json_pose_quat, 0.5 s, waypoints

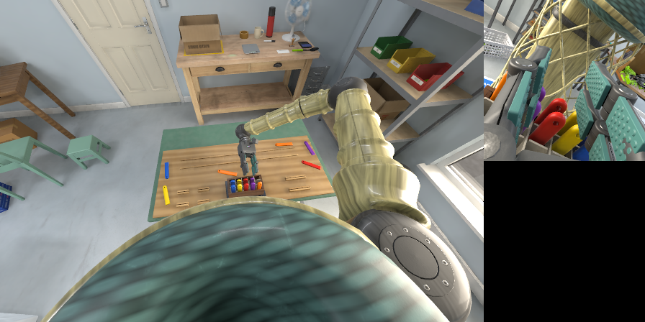R 482 -160 187, -99 12 -11, 8 94 32, 36. Base. Head -15 57. Camera 119 -20 855, 53 -14 -83, -26 -97 0
{"arm": {"position": [0.482, -0.160, 0.187], "rotation": [0.651, 0.078, -0.740, -0.148], "gripper": 0.036}, "base": [0.000, 0.000, 0.000], "head": [-0.264, 0.987]}

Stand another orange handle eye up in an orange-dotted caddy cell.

{"arm": {"position": [0.510, -0.127, 0.183], "rotation": [0.451, 0.402, -0.729, -0.321]}}
